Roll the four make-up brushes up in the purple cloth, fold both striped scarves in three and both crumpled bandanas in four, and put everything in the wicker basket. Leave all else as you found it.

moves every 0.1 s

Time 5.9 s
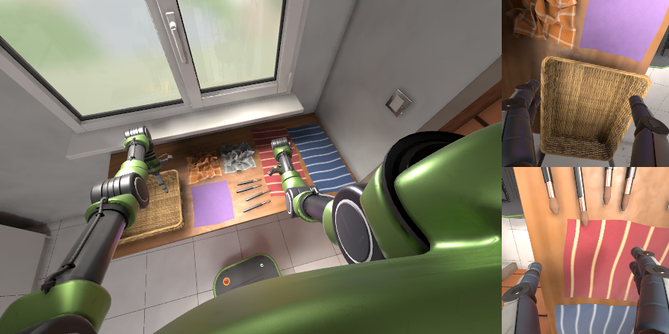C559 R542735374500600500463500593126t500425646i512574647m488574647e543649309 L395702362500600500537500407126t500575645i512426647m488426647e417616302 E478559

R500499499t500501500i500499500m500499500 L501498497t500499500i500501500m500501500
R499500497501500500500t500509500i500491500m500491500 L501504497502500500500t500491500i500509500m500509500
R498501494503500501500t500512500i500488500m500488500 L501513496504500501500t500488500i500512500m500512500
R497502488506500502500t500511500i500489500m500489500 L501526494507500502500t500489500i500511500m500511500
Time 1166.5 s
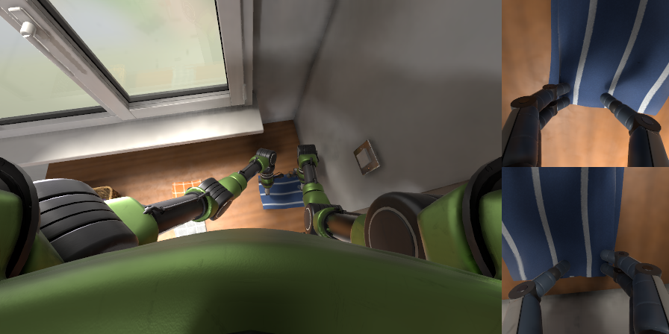C569 R564750330499600502485498599044t500469645i512530646m488530647e556655269 L519751324499600502515502401044t500531645i512470647m488470647e471647284 E500569

L499506499
R499502499 L499502499
hold
hold
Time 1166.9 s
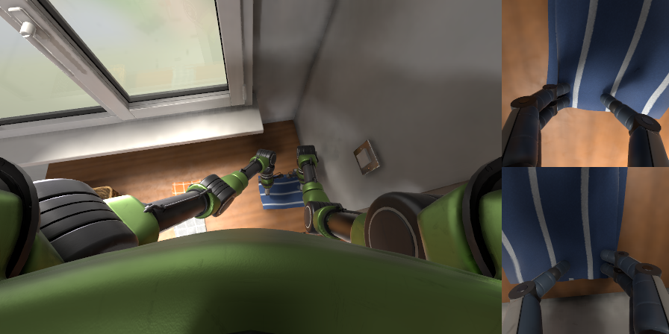C569 R564752330499600502485498599044t500469645i512530646m488530647e556655270 L519752324499600502515502401044t500531645i512470647m488470647e472646286 E500569

hold
R500500500 L499500499
R500501500 L499501499
R500502499 L499502499
R499502499 L500503499
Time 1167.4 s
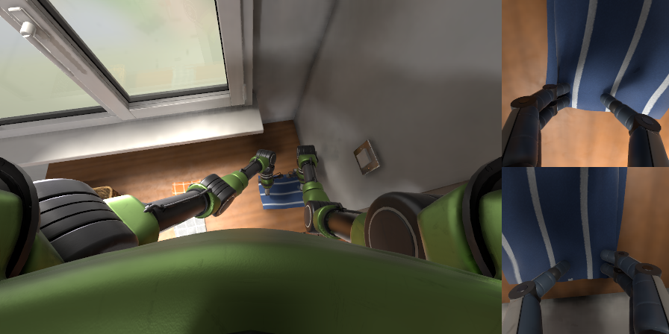C569 R564752330499600502485498599044t500469645i512530646m488530647e556655271 L519753324499600501515502401044t500531645i512470647m488470647e472645287 E500569

R499502499 L500503499
R499503499 L500503499
L499503499i500500499
hold
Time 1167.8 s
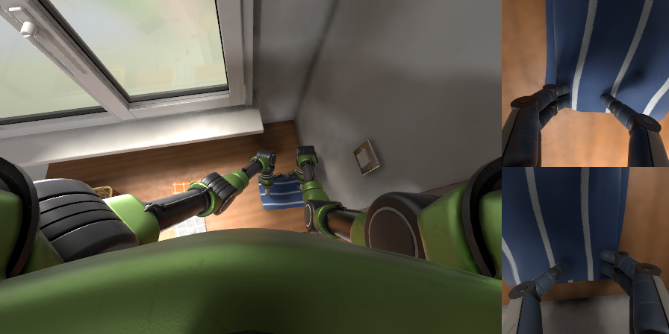C569 R565753330499600502485498599044t500469645i512530646m488530647e556654272 L519753324499600502515502401043t500531645i512470647m488470647e473645288 E500569

Rt500500501
L499503499
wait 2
Rt500504500i500496500m500496500 Lt500497500i500503500m500504500
R500502499500500500500t500505500m500495500 L499502499t500496500i500504500m500505500
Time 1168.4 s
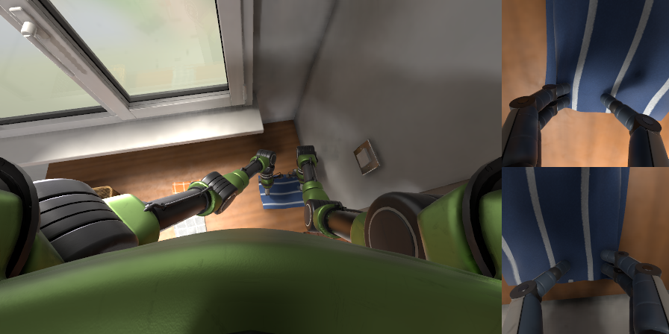C569 R565753330500600502485498599043t500470646i512530646m488529647e556654272 L519753325499600501515501401043t500531645i512471646m488470646e474644289 E500569

Rt500505500i500495500m500495500
Rt500505500i500496500m500495500 Lt500496500i500504500m500505500
Rt500505500i500496500m500495500 Lt500496500m500505500
Rt500505500i500496500m500495500 Lt500496500i500504500m500505500
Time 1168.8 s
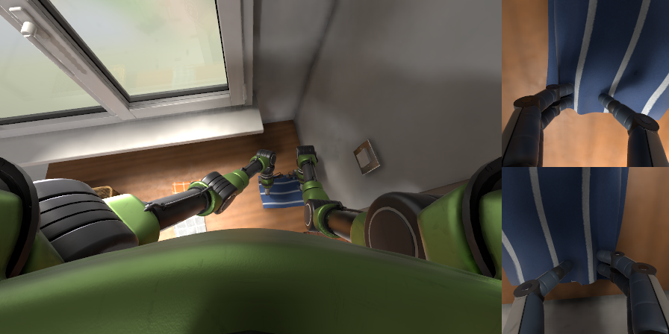C569 R565753330500600501485499599034t500474645i512525646m488525647e556654272 L519753325499600501515501401036t500528645i512475646m488474646e474644289 E500569

Rt500505500i500496500m500495500 Lt500496500m500505500
Rt500505500i500496500m500495500 Lt500496500i500504500m500505500
Rt500505500i500496500m500495500 Lt500496500m500505500
Rt500504500i500496500m500495500 Lt500496500i500503500m500505500
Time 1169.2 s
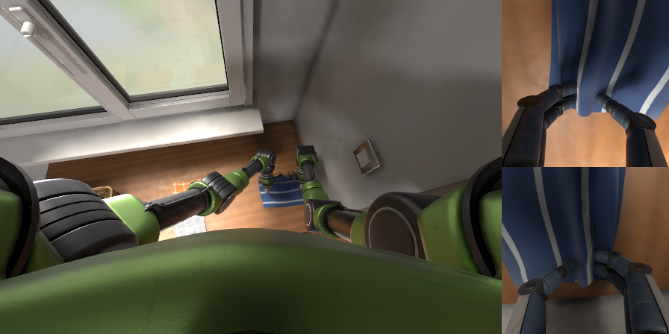C569 R565753330500600501485499599022t500480645i512520646m488519646e556654272 L519753325499600501515501401027t500523645i512480646m488480646e474644289 E500569

Rt500504500i500496500m500495500 Lt500496500i500503500m500505500
Rt500504500i500496500m500495500 Li500503500
Rt500504500i500496500m500495500 Lt500496501i500503501m500505501
R499502499t500504500i500496500m500495500 L499503498i500503501
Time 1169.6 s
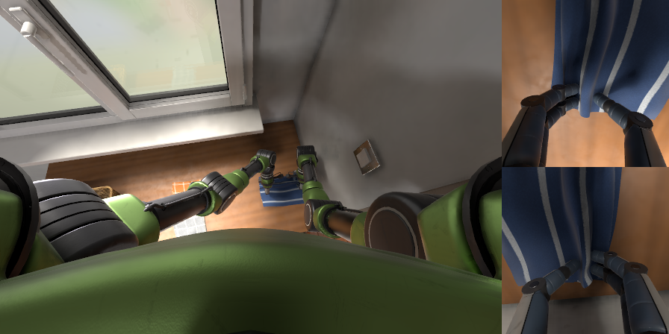C569 R565753330500600502485498599015t500484645i512516646m488515646e556654272 L519753325499600502515502401020t500520645i512483646m488483646e474645288 E500569

Rt500504500i500496500m500495500 Lt500496500i500504500m500505500
Rt500504500i500496500m500495500 L498503498t500495500i500505500m500506500
Rt500504500i500496500m500495500 L498502498t500495500i500505500m500506500
Rt500504500i500495500m500495500 Lt500496500i500505500m500506500
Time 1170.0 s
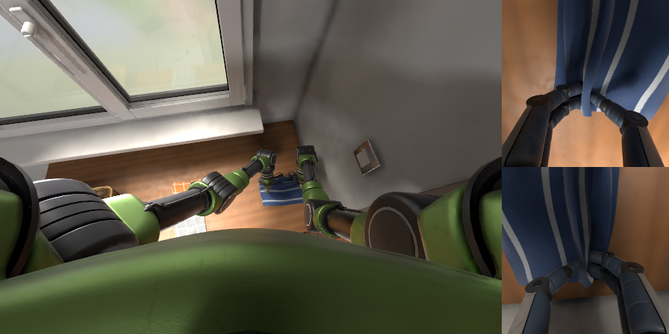C569 R565753330500600502485498599007t500487645i512512647m488510647e556654272 L520753325499600502515502401011t500516646i512488647m488488647e474644289 E500569

Rt500499500i500495500m500495500 Li500505500m500501500
Ri500494500m500494500 Lt500499499i500506499
Ri500494499m500493499 Li500506499
R500502498i500494499m500496499 Li500507499m500501499
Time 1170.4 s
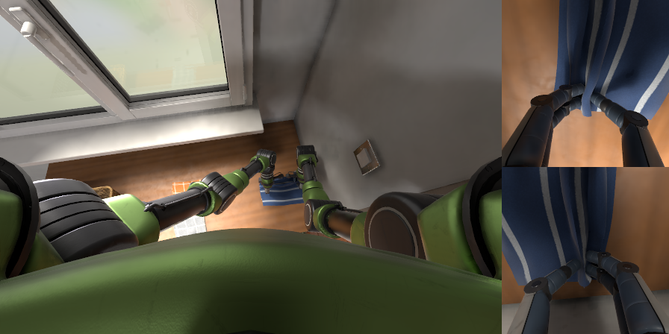C569 R565753331500600502485498599005t500485646i512508647m488506647e556654272 L520753325499600502515502401010t500516646i512491647m488488647e474645288 E500569

Ri500494499m500499499 Lt500499500
Ri500494499 Lt500496499i500504498m500504499
Ri500494500 Lt500488495i500510495m500510496
Rt500508497i500494497m500493497 Lt500481491i500515492m500516493
Rt500516493i500488494m500487494 Lt500479490i500517492m500517493
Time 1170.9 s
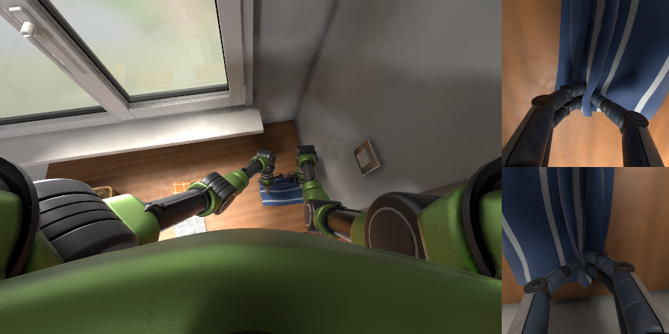C569 R565753330499600502485498599004t500485646i512505647m488506647e556654272 L520753325499600502515502401008t500516645i512492646m488489646e473645288 E500569

Rt500523489i500484491m500482491 L498502498m500517493
Rt500522489
L498503498
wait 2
R499503499t500521490 L498502498
hold
R500502499
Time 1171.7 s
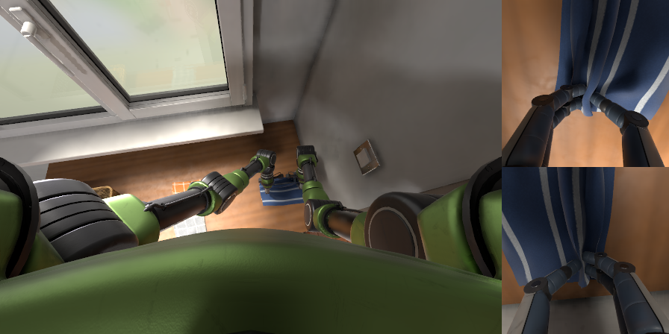C569 R565753330499600502485498599001t500486645i512503646m488505646e556654272 L520753325500600502515502401007t500515645i512492646m488490646e474644289 E500569

L498503498
hold
hold
hold
L498502498
hold
hold
hold
L498503498
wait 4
R499499499 L498499498
R499496498501500500500 L498496497501500500500
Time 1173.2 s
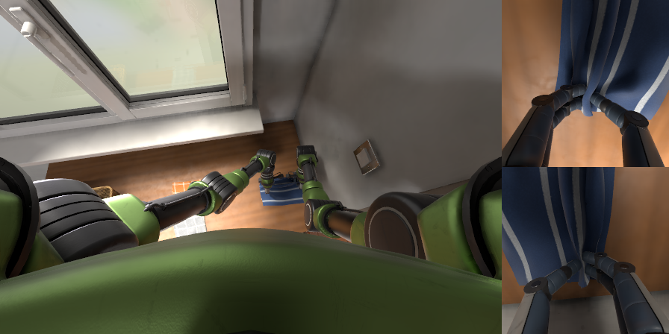C569 R565753330499600502485498599001t500486645i512503646m488505646e556654272 L520753325499600502515502401007t500515645i512492646m488490646e474645288 E500569

R499490497502499500500 L498490496502500500500
R499485496503499500500 L498484496503500500500m500515493
R498481494504500500500 L498480494505500501500t500485493
R498480494506500500500 L497480492506500501500
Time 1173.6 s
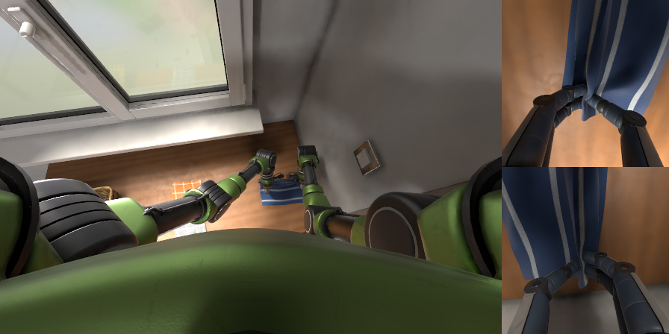C569 R564750329499600504484496599000t500486645i512503646m488504646e556655265 L519750323499600504515504401000t500510642i512495646m488491646e468649281 E500569

R498483494505500500500 L498483492505500501500
R499487494504500501500 L498487493504500500500
hold
hold
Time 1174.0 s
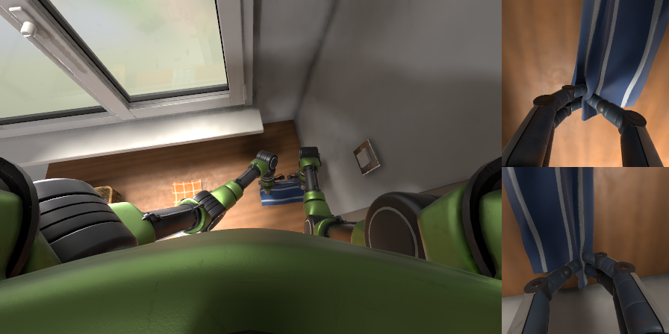C569 R564744328499600509484490598000t500486645i512503646m488504646e555656260 L519744322499600510515510402000t500510642i512495646m488491646e464652275 E500569

R500499499501500500500
hold
hold
hold
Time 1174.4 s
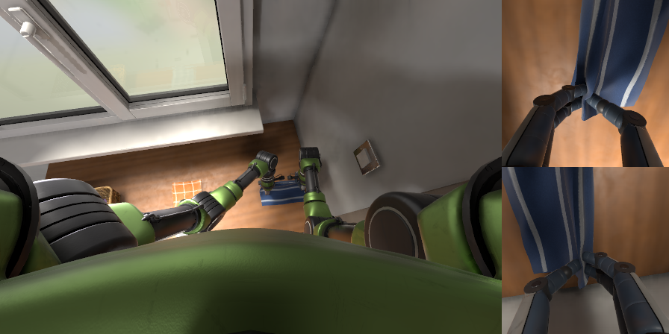C569 R564744327498599510485489598000t500486645i512503646m488504646e555656258 L519744322499599510515510402000t500510642i512495646m488491646e464652274 E500569

R499497499 L499497499
R499491499e500491502 L499490499e501491501
R500482500e500482502 L499481499e501481501
R500474499e500474502 L499474499e501474501
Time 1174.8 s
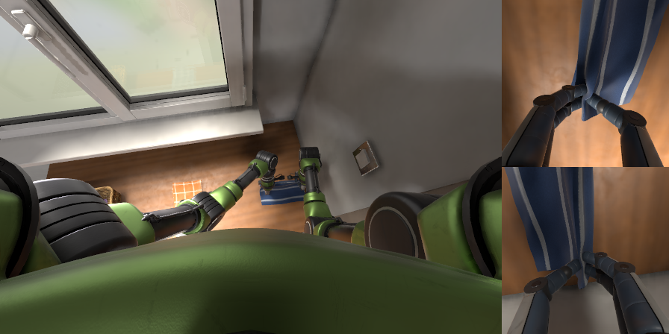C569 R564744328498599510485489598000t500486645i512503646m488504646e555656258 L519743322499599510515510402000t500510642i512495646m488491646e463652274 E500569

R500470499e500472501 L499471499e500472500
R500472499e500472501 L499473499e501472501
R499479499e500478502 L499479499e502477502
hold
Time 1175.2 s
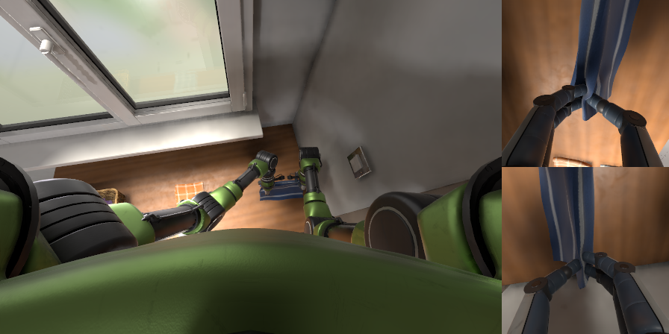C569 R564744328498599510485489598000t500486645i512503646m488504646e555655258 L519744322499599510515510402000t500510642i512495646m488491646e464651274 E500569

hold
R500498500
hold
hold
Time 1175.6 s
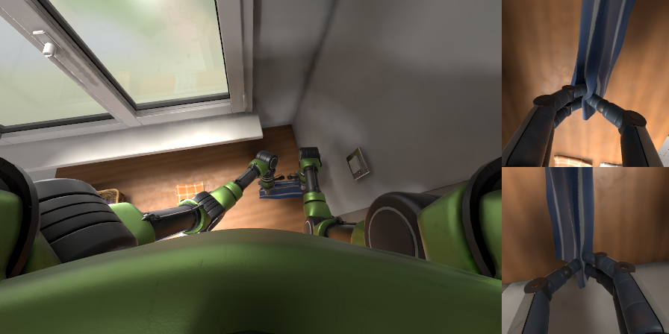C569 R564744328498599510485489598000t500486645i512503646m488504646e555656258 L519744322499599510515510402000t500510642i512495646m488491646e464652274 E500569

hold
hold
R500496497501500500500 L499496497501500501500
R499492495502500500500 L499492495503501501500
R499487491504501501500 L499488492505501501500
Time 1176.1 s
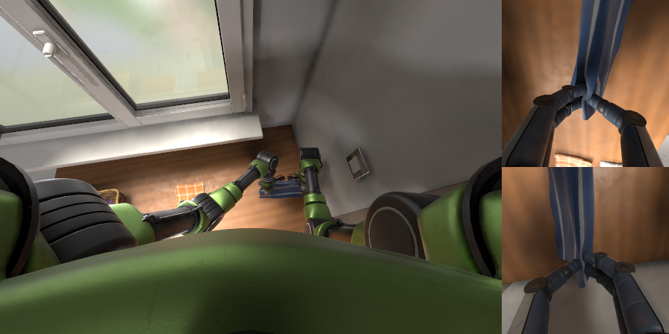C569 R564743327498599512485488598000t500486645i512503646m488504646e555656257 L519742321498599512515512402000t500510642i512495646m488491646e463652273 E500569

R497483489506501501500 L498484489507501502500
R496482486508502501500 L496482487508501502500
R493482486508502501500 L493482487508501502500
R490483486507501501500 L490483487507501501500
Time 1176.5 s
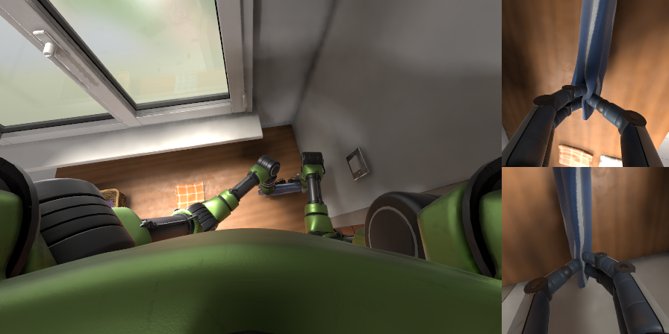C569 R562737323497598520487480597000t500486645i512503646m488504646e554656247 L517737317496598521513521403000t500510642i512495646m488491646e458654266 E500569

R488485486506501501500 L488485487506501501500
R485487487506501501500 L485487487505502501500
R484488487505501502500 L483489488505502502500
R485491489504501501500 L484491490504501502500
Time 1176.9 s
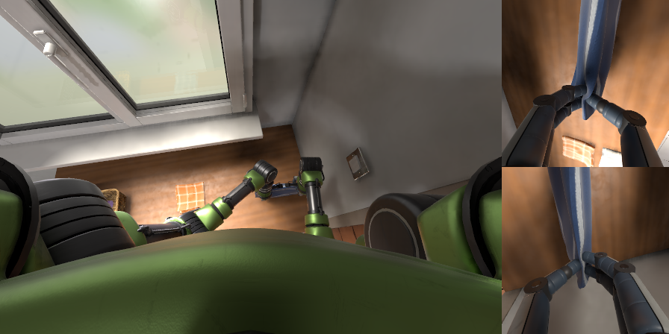C569 R557732319496596526488473596000t500486645i512503646m488504646e554655238 L512732314495596527511527404000t500510642i512495646m488491646e451656259 E500569

R488494491503500501500 L488494492503500501500
R492496495 L492496495
L496498497501500500500
R499499499
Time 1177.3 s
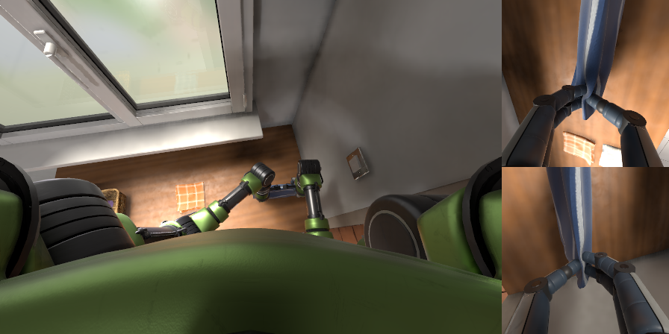C568 R555731318495596528488471595000t500486645i512503646m488504646e555655235 L510731312495596529511529405000t500510642i512495646m488491646e448656257 E500569

hold
hold
hold
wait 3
R500500499
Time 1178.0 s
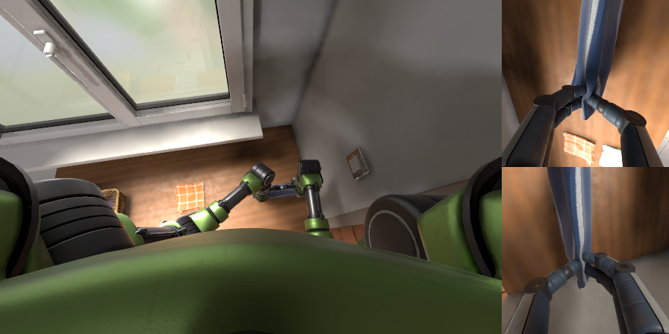C569 R555731318495596528488471595000t500486645i512503646m488504646e555655234 L510731312495596529511529405000t500510642i512495646m488491646e448656256 E500569

R499498497501501500500 L498498498501500500500
R497495495502501500500 L496496497502501500500
R494490491504502500500 L493491494504502500500
R490486487506502500500 L489486491505503500500
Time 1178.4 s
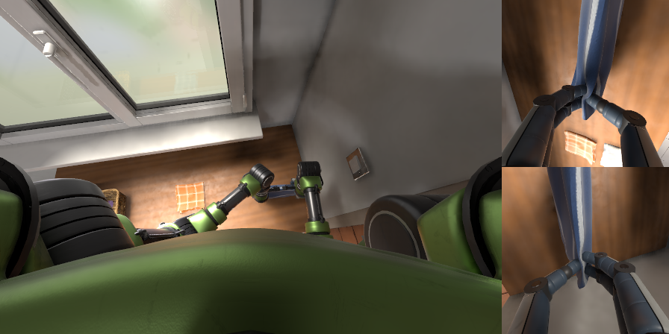C569 R554729316496595531490469594000t500486645i512503646m488504646e555654231 L509729311495595532510532406000t500510642i512495646m488491646e446656254 E500569

R487482484507503500500 L486482488507503500500
R484480482508503500500 L484480487508503500500
R483479481508504500500 L483480486508504500500
R483479481509504500500 L482479486508504500500
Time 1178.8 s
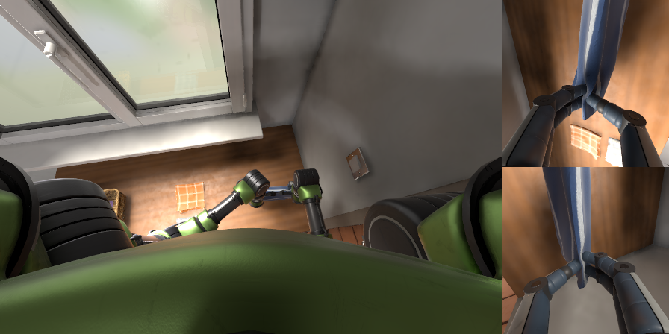C568 R549723311498592540494460592000t500486645i512503646m488504646e558651222 L504723308497592540506540409000t500509642i512495646m488491646e439656249 E500569

R483480481508503500500 L482480486508503500500
R483480481507503501500 L482480486507503500500
R483480481506502501500 L482480486507503501500
R482480481506502501500 L482480486506503501500
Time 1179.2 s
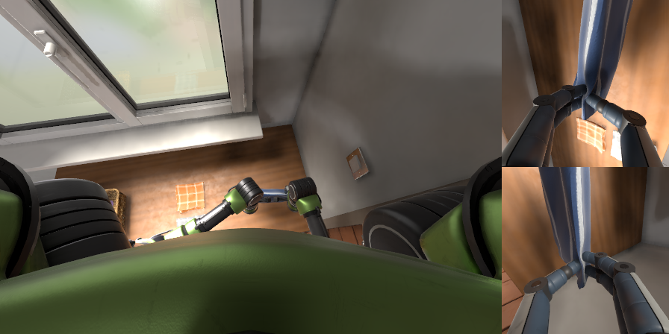C568 R543716305499588547497453588000t500486645i512504646m488504646e566647213 L498716303498588548503548412000t500509642i512495646m488491646e429655242 E500569

R482481482506502500500 L482481486506502501500
R483482483506502500500 L483482486506502500500
R485485485505502501500 L485485488505502500500
R488488488504502501500 L488488490504502500500
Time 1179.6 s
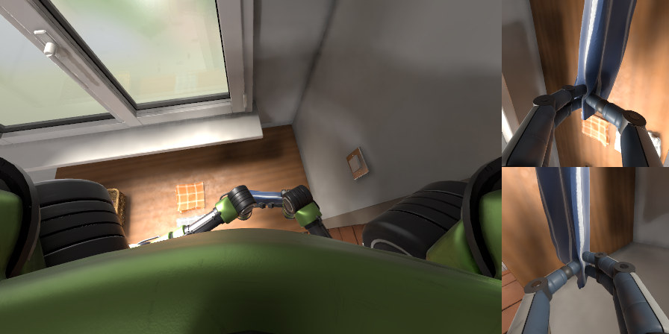C568 R538710300500585552499448585000t500486645i512504646m488504646e578643211 L493710299500585553501553415000t500509642i512495646m488491646e421652238 E500569

R492492492 L492492493
R496496495
L498498499
hold
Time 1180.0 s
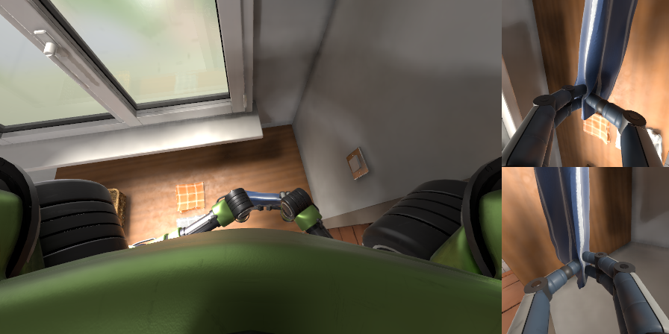C568 R536708298500584554500446584000t500486645i512504646m488504646e583642211 L491708298500584554500554416000t500509642i512495646m488491646e418651237 E500569

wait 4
R500500501 L500500500
hold
hold
L500500500
hold
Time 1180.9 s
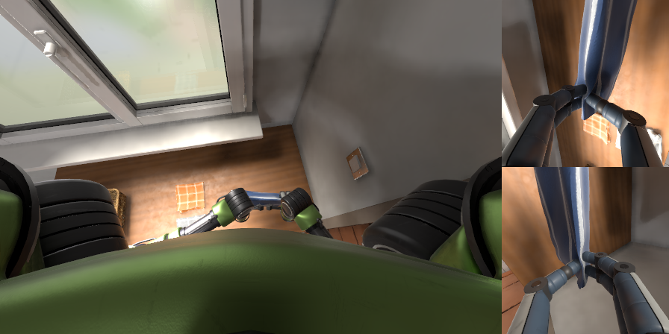C568 R536708298500584554500446584000t500486645i512504646m488504646e583642211 L491708298500584554500554416000t500509642i512495646m488491646e418651237 E500569

L500500500
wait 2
B500503500
B499507501
B499513502
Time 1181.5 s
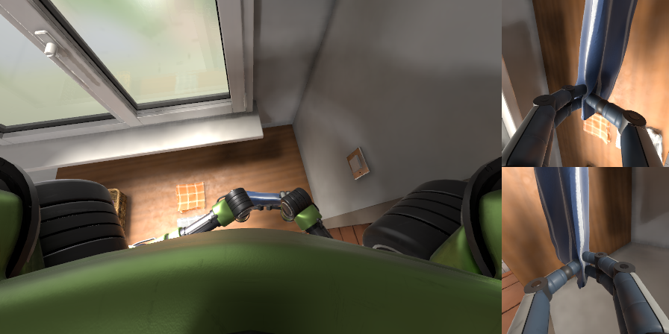C568 R535709298500584554500446584000t500486645i512504646m488504646e582642211 L490708298500584554500554416000t500509642i512495646m488491646e417651237 E500569

B498518502
B498523503
B497528503
B497533504
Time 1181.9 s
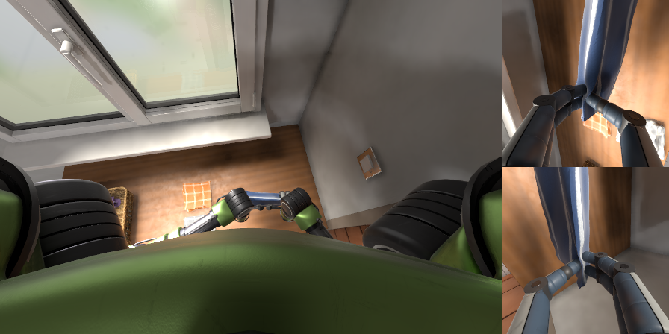C568 R535708298500584554500446584000t500486645i512504646m488504646e582642211 L490708298500584554500554416000t500509642i512495646m488491646e417651237 E500569

B496537505
B496541505
B495545505
B495549506
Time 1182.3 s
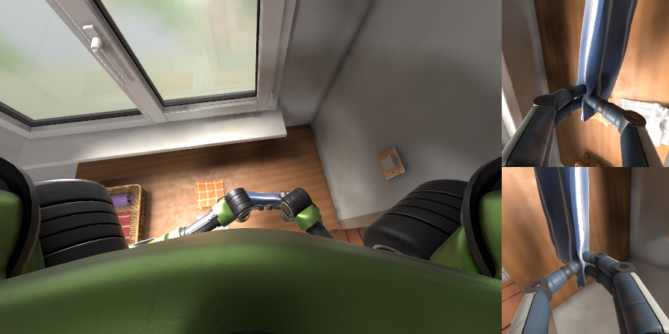C568 R536709298500584554500446584000t500486645i512504646m488504646e582642211 L490708298500584554500554416000t500509642i512495646m488491646e417651237 E500569

B495553507
B494556507
B494559507
B494562507
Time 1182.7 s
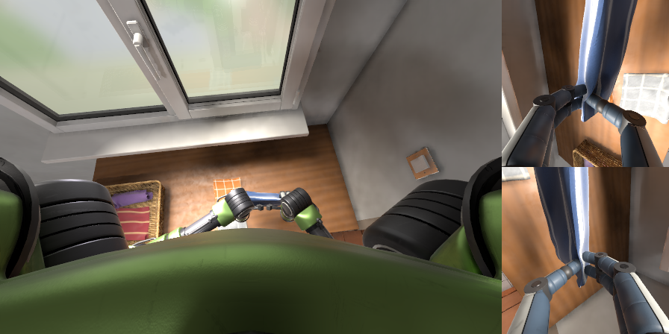C568 R536709298500584554500446584000t500486645i512504646m488504646e579642211 L491708298500584554500554416000t500509642i512495646m488491646e414651236 E500569

B493564508
B493566508
B493568508
B493569508
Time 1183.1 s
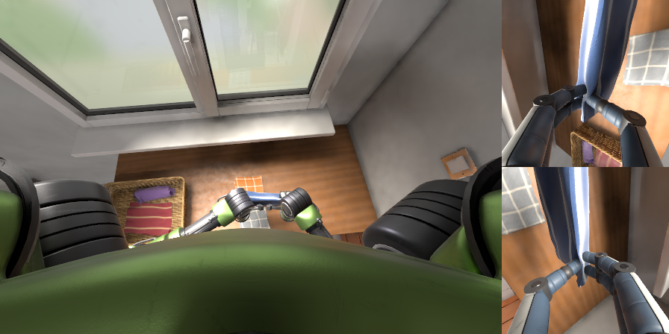C568 R536708298500584554500446584000t500486645i512504646m488504646e582642211 L491708298500584554500554416000t500509642i512495646m488491646e417651237 E500569

L499500500 B493569509
B493570509
B492570509
B492570508
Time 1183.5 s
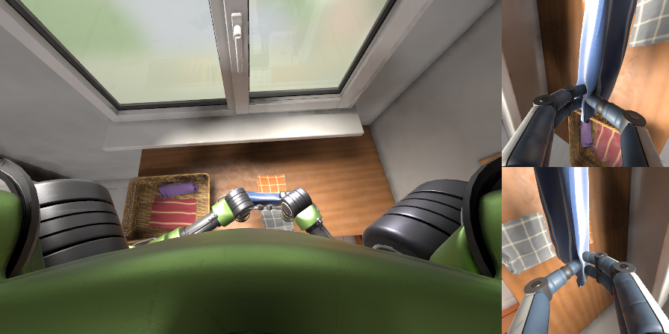C569 R536708298500584554500446584000t500486645i512504646m488504646e583642211 L491708298500584554500554416000t500509642i512495646m488491646e418651237 E500569

B493569508
B493568508
B493566509
B493565508
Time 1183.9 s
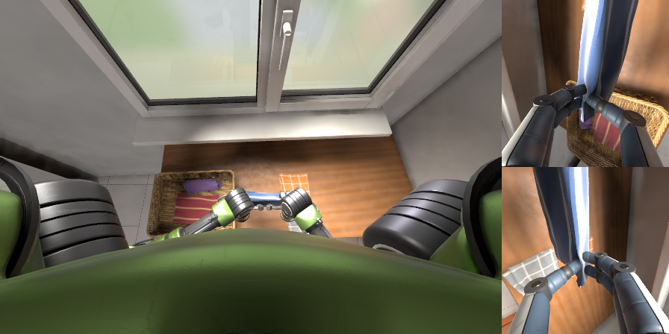C568 R536708298500584554500446584000t500486645i512504646m488504646e583642211 L491708298500584554500554416000t500509642i512495646m488491646e418651237 E500569

B494563508
B494560507
B494556507
R501500500 B494553506
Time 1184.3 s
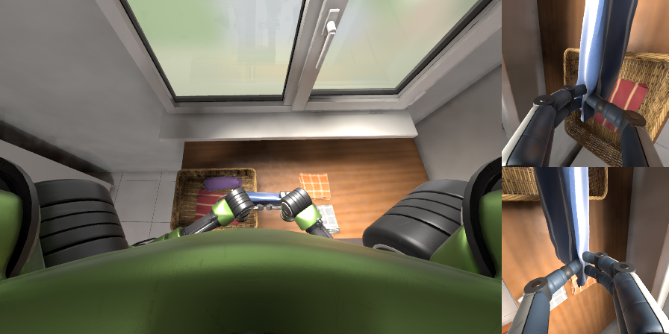C568 R536708298500584554500446584000t500486645i512504646m488504646e583642211 L491708298500584554500554416000t500509642i512495646m488491646e419651237 E500569

B495550506
B495547506
B496543505
B496538505
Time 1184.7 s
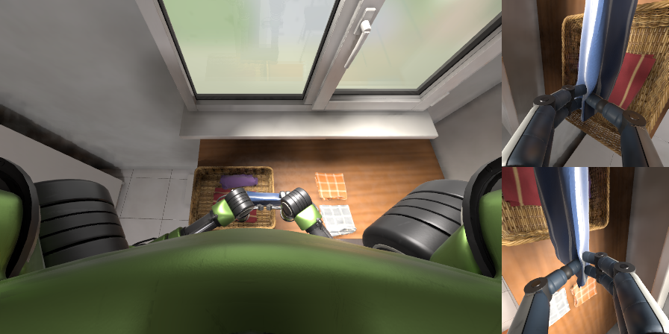C568 R536708298500584554500446584000t500486645i512504646m488504646e581642211 L491708298500584554500554416000t500509642i512495646m488491646e416651237 E500569

B497533504
B497529503
B498524503
B498519503
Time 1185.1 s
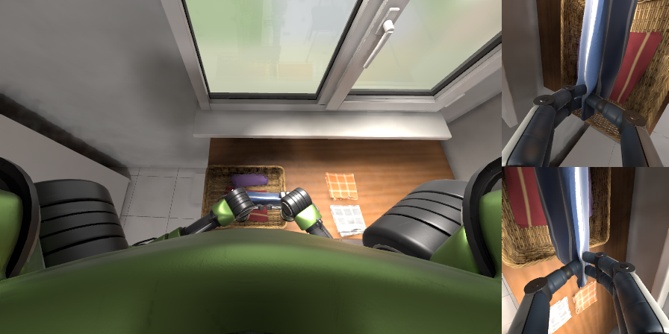C568 R536708298500584554500446584000t500486645i512504646m488504646e583642211 L491708298500584554500554416000t500509642i512495646m488491646e419651237 E500569

B499514502
B499509501
hold
hold
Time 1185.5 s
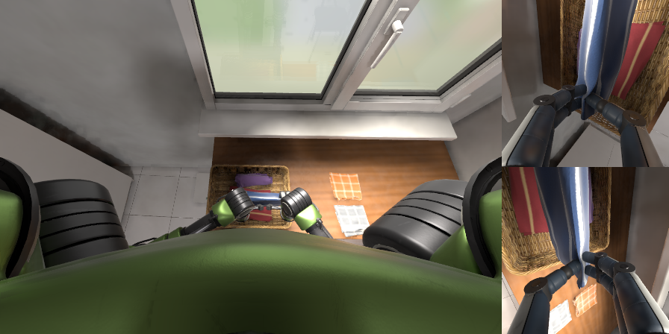C568 R536708298500584554500446584000t500486645i512504646m488504646e584642211 L491708298500584554500554416000t500509642i512495646m488491646e419651237 E500569

hold
hold
hold
hold
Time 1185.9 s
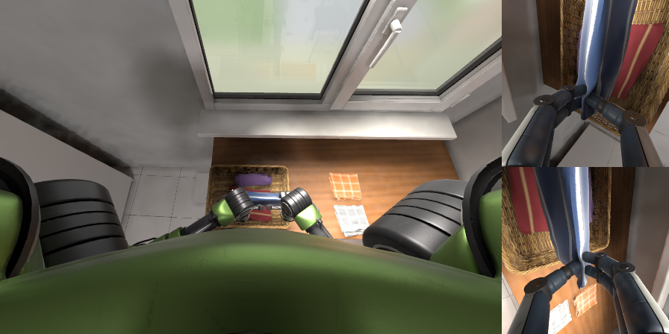C568 R536709298500584554500446584000t500486645i512504646m488504646e582642211 L491708298500584554500554416000t500509642i512495646m488491646e417651237 E500569

hold
hold
hold
R497501499 L497501499
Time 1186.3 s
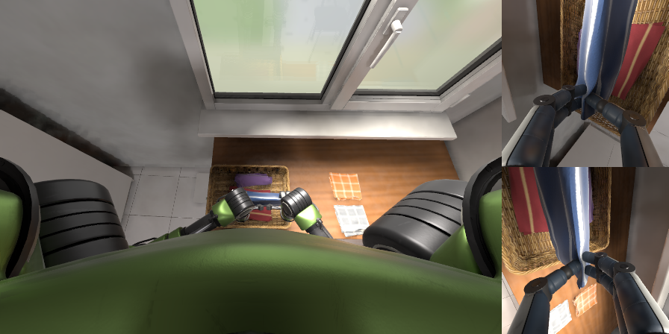C568 R536708298500584554500446584000t500486645i512504646m488504646e583642211 L491708298500584554500554416000t500509642i512495646m488491646e418651237 E500569

R494503497499500500500 L494503497499500500500
R489505495 L488505495
R485507492498500500500 L485507493498500500500
R482509491498500500500 L482509492497500500500
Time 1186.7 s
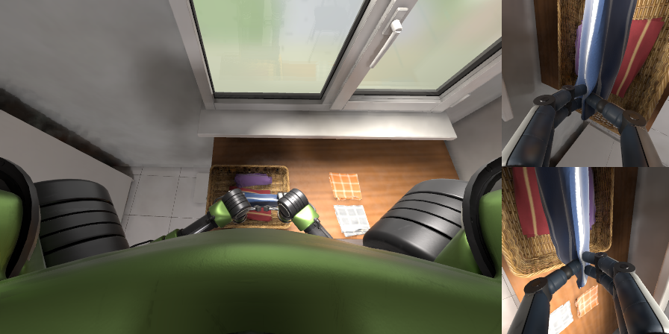C568 R533710296500585553500447585000t500486645i512504646m488504646e585643215 L488710297500585553500553415000t500509642i512495646m488491646e416650235 E500569

R482511490497500500500 L481511491497500500500
R483512490497500500500 L482513490497500500500
R485514490497500500500 L484514490497501500500
R487514490497500501500 L487514490497500500500
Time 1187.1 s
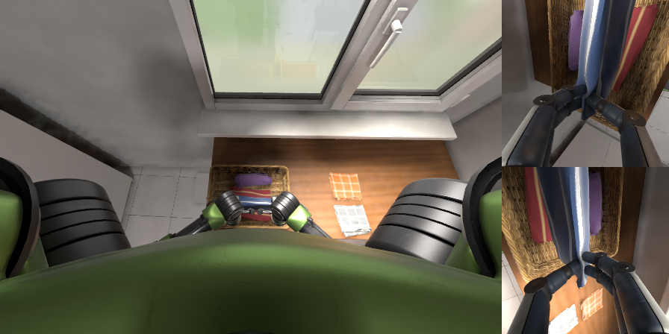C568 R527714293501586550500450586000t500486645i512504646m488504646e588644222 L482714293500586550500550414000t500509642i512495646m488491646e413648230 E500569

R489515490497500501500 L488515490497500500500
R490516489496500501500 L490516489497500500500
R491517488496500500500 L491518488496500500500
R492519487495500500500 L492519487496500500500
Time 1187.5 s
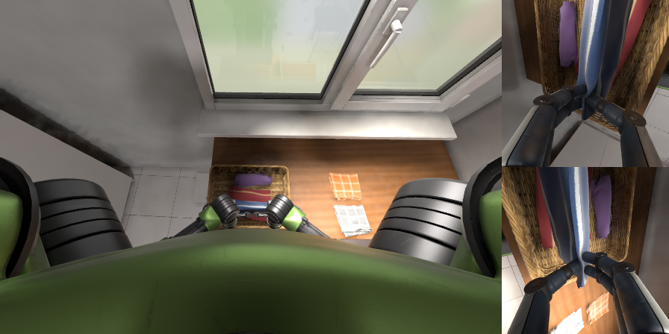C568 R523720289500588547501453588000t500486645i512503646m488504646e589646226 L478720290500588547500547412000t500509642i512495646m488491646e411646228 E500569

R493520488495500500500 L493520488495500500500
R494521489495500500500 L494520489495500500500
R495521490496500500500 L495521490496500500500
R497521493496500500500 L496521493496500500500
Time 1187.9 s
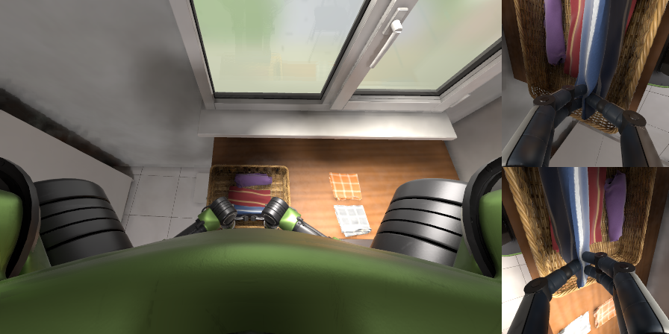C568 R521726286500590543501457590000t500486645i512503646m488504646e588647229 L476726286500591543500543409000t500509642i512495646m488491646e411646227 E500569

R498521496496500500500 L497521496
R499521502 L499521502497500500500
R500521506 L500521506
R500520510 L500520510
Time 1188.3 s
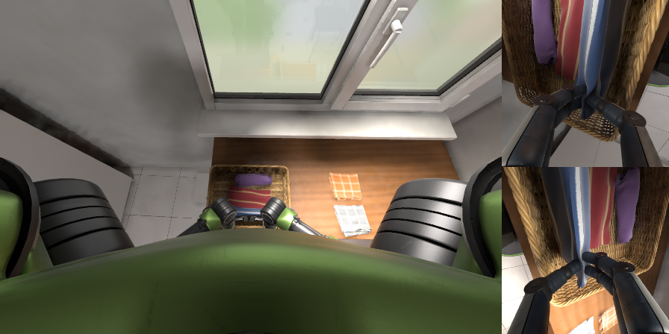C568 R521734285501592539501461592000t500486645i512503646m488504646e585649230 L475734286500592539500539408000t500509642i512495646m488491646e414647227 E500569

R500519513 L500519513
R501517515 L500518515
R500516516 L500517516
R500516516 L500516516
